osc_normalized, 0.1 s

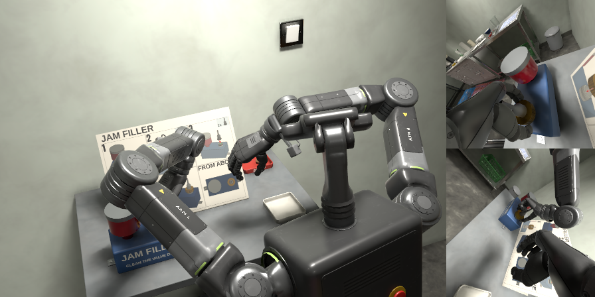R 441 -8 194, 28 -9 -96, 28 96 0, 32, tips 15 23 124, 21 71 126, 4 71 125, -13 71 122, -28 73 109. L 495 231 113, 0 0 -100, 33 -94 0, 57, tips 15 -10 124, 24 -83 126, 6 -82 125, -10 -40 66, -21 -39 60. Base. Camera -510 521 955, 77 -37 -53, -47 -88 -7

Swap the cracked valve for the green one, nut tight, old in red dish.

[0.000, 0.000, 0.000, 0.000, 0.000, 0.000, 0.32, 0.000, 0.000, 0.000, 0.000, 0.000, 0.000, 0.000, 0.000, 0.000, 0.000, 0.000, 0.000, 0.000, 0.000, 0.000, 0.000, 0.000, 0.000, 0.000, 0.000, -0.012, -0.09, 0.000, -0.016, 0.000, 0.000, 0.015, 0.000, 0.000, 0.015, 0.000, 0.000, 0.000, 0.000, 0.000, 0.000, 0.000, 0.000, 0.000, 0.000]
